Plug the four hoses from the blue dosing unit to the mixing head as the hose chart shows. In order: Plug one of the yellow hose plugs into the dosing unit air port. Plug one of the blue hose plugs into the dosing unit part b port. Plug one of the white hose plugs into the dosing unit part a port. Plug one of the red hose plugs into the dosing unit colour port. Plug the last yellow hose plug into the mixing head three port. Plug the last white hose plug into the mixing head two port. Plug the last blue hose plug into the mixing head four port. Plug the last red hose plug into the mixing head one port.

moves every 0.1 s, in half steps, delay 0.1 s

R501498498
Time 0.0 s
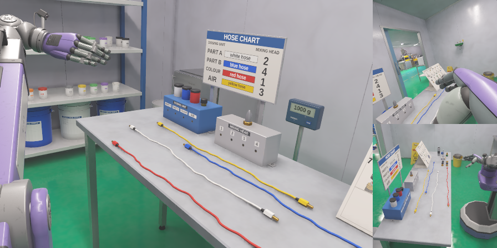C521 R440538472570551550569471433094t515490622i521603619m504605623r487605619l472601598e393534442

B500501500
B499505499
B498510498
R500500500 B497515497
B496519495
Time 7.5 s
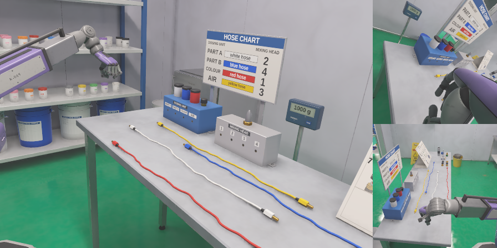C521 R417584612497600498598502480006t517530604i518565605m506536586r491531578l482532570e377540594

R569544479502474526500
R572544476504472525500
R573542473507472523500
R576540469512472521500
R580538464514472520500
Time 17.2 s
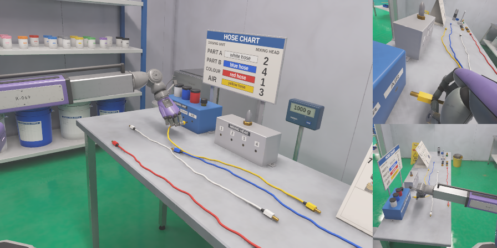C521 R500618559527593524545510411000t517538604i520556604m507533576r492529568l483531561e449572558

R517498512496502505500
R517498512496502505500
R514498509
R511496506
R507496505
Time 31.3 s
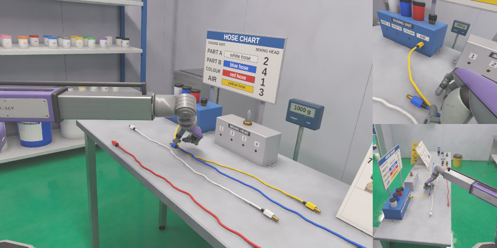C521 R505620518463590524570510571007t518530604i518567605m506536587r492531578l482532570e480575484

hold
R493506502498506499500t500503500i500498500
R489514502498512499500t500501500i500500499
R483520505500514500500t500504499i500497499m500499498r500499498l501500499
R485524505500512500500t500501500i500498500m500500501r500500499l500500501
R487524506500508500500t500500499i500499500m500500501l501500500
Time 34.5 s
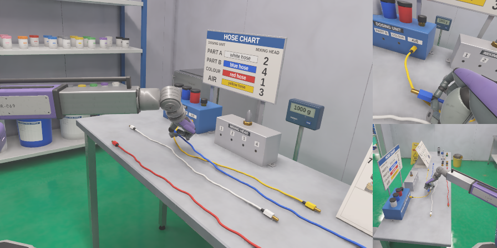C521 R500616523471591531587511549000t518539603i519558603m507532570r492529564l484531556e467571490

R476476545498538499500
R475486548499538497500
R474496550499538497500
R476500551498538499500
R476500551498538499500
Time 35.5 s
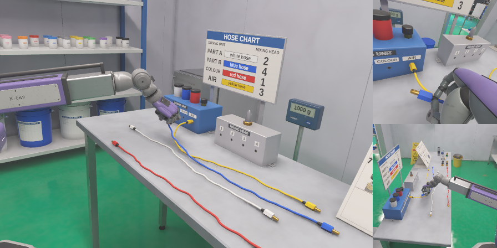C521 R489611549497592539598510483000t518539603i519558603m507532570r492529564l484531556e439566523

R474500550499538502500
R476498551500538500500
R476500551498538499500
R476500551497538501500
R476500551497538501500
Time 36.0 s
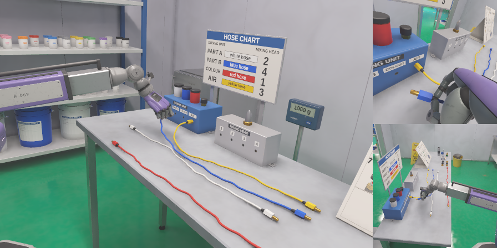C521 R483611562510593536586510450000t518539603i519558603m507532570r492529564l484531556e430566543

R478500552500540500500
R478502550500538500500
R482506551499538502500
R488512547497536501500
R496518543499534502500
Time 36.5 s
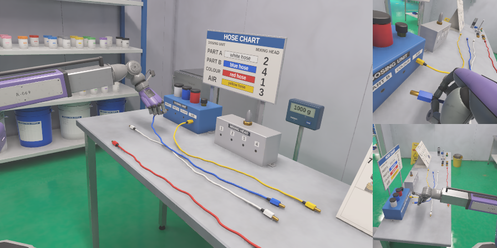C521 R478612575521593530564510424000t517539603i519558603m507532570r492529564l484531556e427567564

R503520533499530502500
R508520526499524502500
R509520516499518502500
R507514509499510502500
hold
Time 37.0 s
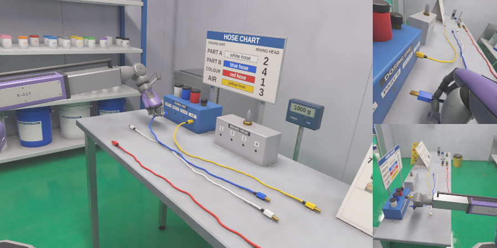C521 R479617584527594523543510410000t517539603i519558603m507532570r492529564l484531556e432571580

hold
R499498497
R499498497
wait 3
R499496496
hold
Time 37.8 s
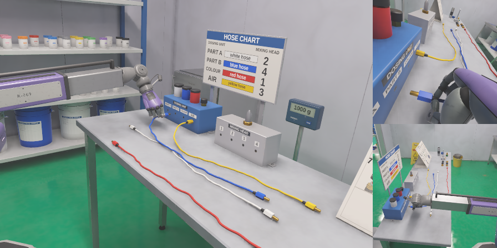C521 R480619584527594522541510410000t517539603i519558603m507532570r492529564l484531556e433572581

hold
hold
R507498505500502500500
R515498512499502502500
R521498514499500504500
R519496513497500503500
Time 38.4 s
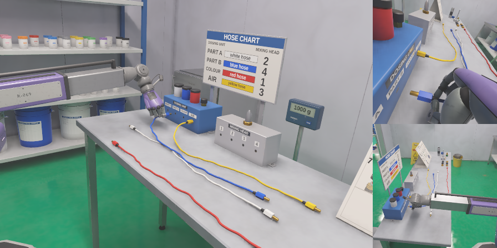C521 R482618585526594522541510409000t517539603i519558603m507532570r492529564l484531556e434572582

R514496509
R510498508500500500500
R509498505
R508496503
R506496502
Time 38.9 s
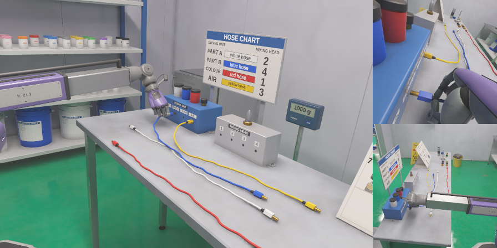C521 R486619588525595521541509409000t517539603i519558603m507532570r492529564l484531556e439571586

R505498504
R507498505
R507498505
hold
hold
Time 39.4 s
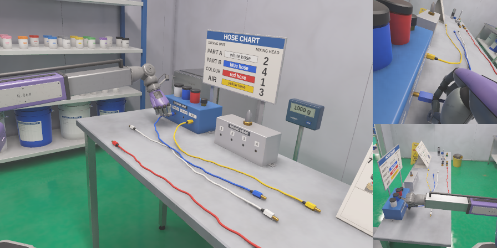C521 R487618589525595521541509409000t516539603i519558603m507532570r492529564l484531556e441571587

hold
R507498505
R513498506
R514498509
R514498509
R513498511
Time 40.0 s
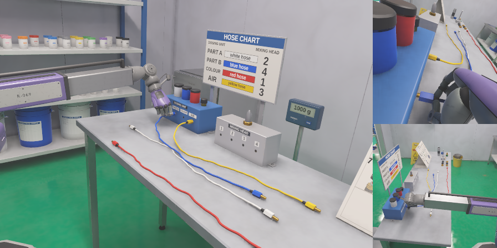C521 R489618590525595521540509409000t515540602i519558603m507532570r492529564l484531556e442571588

R517498512
R519500513
R520500515
hold
hold
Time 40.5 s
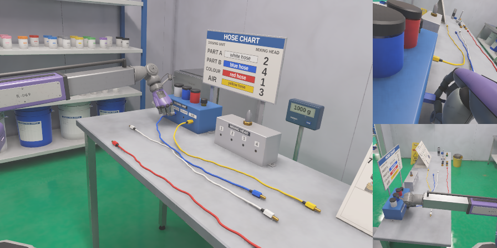C521 R491618592525594521540509409000t512541601i519559604m507532570r492529565l484531556e444571590

hold
R510498508
R502498501
R494500494
R490498492
R490498492
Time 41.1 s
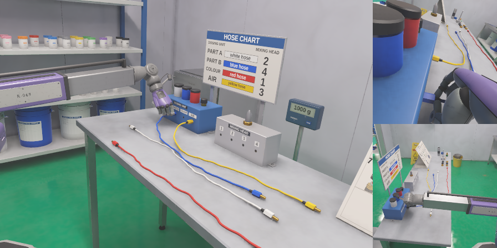C521 R490618592526594521541509409000t514540602i519558604m507532569r492529565l484531556e443571589

Ri501495497r499500498
Rt502505498i501494497
R496496494
hold
Rt501506497l500500501
Rt501505498i501495497m500501502r500500499l500500502
R495498496500500500500t501500500i500501499m500500505r500500503
Rt500493501i499507501m500502510r500502510l500499509
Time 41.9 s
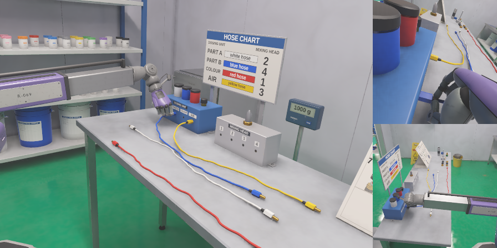C521 R489618591525595521541509409000t517539603i519557604m507532570r492529564l483531557e443571588

Rt500491501i498509501m500502513r499501508l500501512
R499496497t499491502i498508502m500502508
Rt500495500i499504501r500501503l500502506
Rt500499499i500501500m500501503r500501503l500501502
R499498497r500501503l500501502
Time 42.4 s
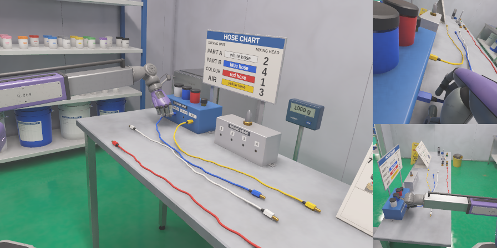C521 R489618591525595521541509409007t517529605i518566605m507534582r492531575l482532568e442571588

R494490494m500501503l500501502
R486474487m499501503
R473462476t500496500i499503500m499501502
R457466466t500493501i499507501l500500501
R450476461t499490502i499510500
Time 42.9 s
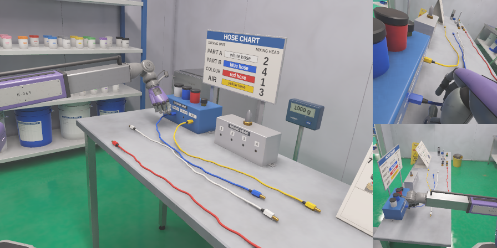C521 R485613588525595521541509409009t517528604i518568605m506536587r491531578l482533570e440568586

R455482465t498489503i498511501
R471488475i499508501
R486496487500502500500
hold
R501498498
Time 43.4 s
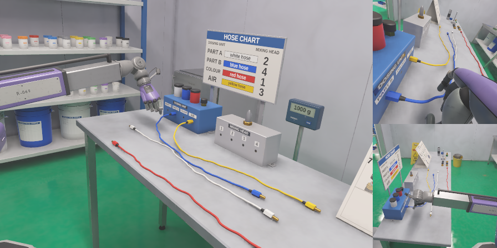C521 R477611582525594521540509409027t516516607i516580606m506536587r491531578l481532570e431565579

hold
R499498497500498500500t501502500i500498499
R497498497501492498500t501505498i500495499
R494498494501486498500t502508497i501492499
R493498489503480499500t501510497i501490499
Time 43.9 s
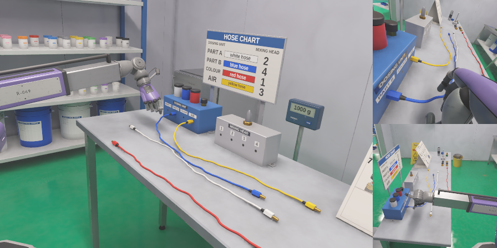C521 R477611582525594522544509410023t516519606i516577606m506536587r491531578l481532570e430565578

R492498487503474499500t501507499i501494499
R490498486501468498500t500506498i501493497m500500498r500499498l501500499
R488496485501464498500t500498500i500499500m500501500r499500500l501500501
R489496483503462499500t500501500i500496500r499500500
R489498483503462499500r500500501
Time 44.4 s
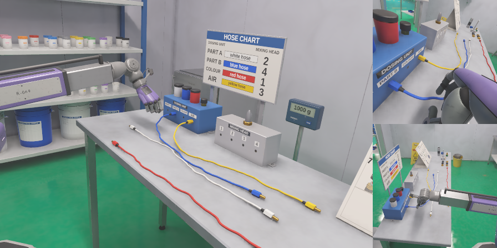C521 R474611579519594528566509425011t517527603i518569604m506536586r491531578l482532570e425565569

R489498483503462499500t500503500
R489498483503462499500t500506497i501493497m500499499r501500498l501500499
R489498483503462499500t502515494i503485492m501498496r500499496l501499497
R488498485503462499500t500500501i500500501m500500501r500500499l500501500
R489498483503462499500i499505503l500501501
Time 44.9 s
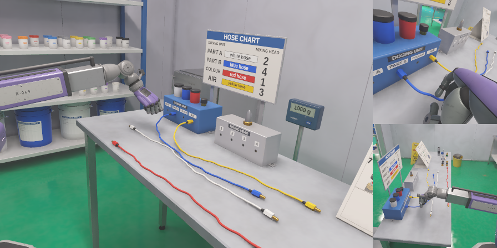C521 R471611576509593535587509452000t518536601i519557600m506535584r492531577l482532569e420566555

R489500483503462499500l500501502
R489500483504462499500
R487500483504462501500t500499500
R487500483502464501500
R489502483502462501500
